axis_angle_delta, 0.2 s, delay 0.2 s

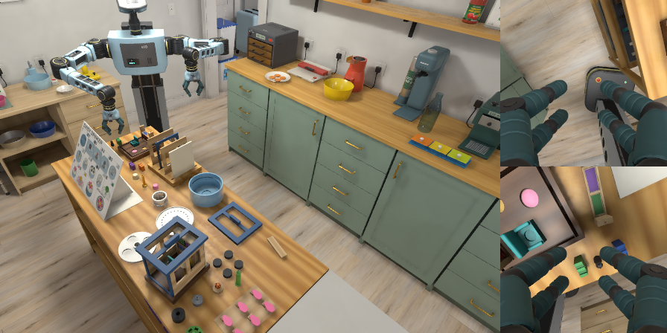R 504 -168 130, 2 -4 -100, 10 -99 4, 34, tips 19 -25 131, 19 25 131, -19 25 131, -19 -25 131. L 416 284 279, 0 -1 -100, 9 -100 1, 33, tips 19 25 131, 19 -25 131, -19 -26 131, -19 26 131. Base. Camera 2093 180 1100, -75 20 -63, 23 97 4

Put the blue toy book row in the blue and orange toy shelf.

right position: 0.0 -5.1 -3.3; rotation: 0.07 0.09 0.99 16.7; gripper: 3.4; thumb: 0.0 0.0 0.0; index: 0.0 0.0 0.0; middle: 0.0 0.0 0.0; ring: 0.0 0.0 0.0
left position: 0.0 0.0 0.0; gripper: 3.4; thumb: 0.0 0.0 0.0; index: 0.0 0.0 0.0; middle: 0.0 0.0 0.0; ring: 0.0 0.0 0.0
base: 0.0 0.0 0.0
